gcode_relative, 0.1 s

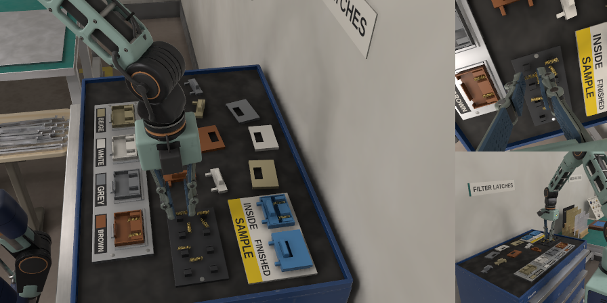R 495 -248 55, 8 -1 -100, 100 -1 8, 23. Camera 454 -837 716, 15 73 -67, 98 -18 2

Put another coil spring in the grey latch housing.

G91 G1 X-13.8 Y19.7 Z0.5 A0.0 B-1.3 C0.0 S20.7
